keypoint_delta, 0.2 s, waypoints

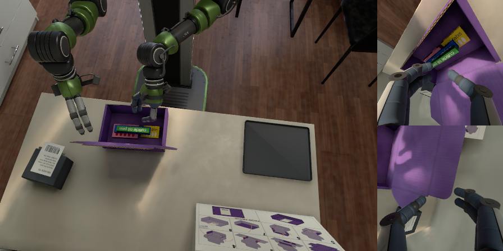R -282 748 318, 26 64 -72, 26 -77 -58, 55, tips 0 -36 145, 12 35 147, -12 36 147. L -150 908 429, -42 88 -22, 56 6 -83, 28, tips 0 23 145, 12 -23 147, -12 -22 146. Base. Camera 1034, 2 92 39, 100 -2 0

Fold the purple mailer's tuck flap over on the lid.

R544472471499499494497488492t500500500i500500500m500500500 L545522542482470456454448436t500500500i500500500m500500500 B500500500
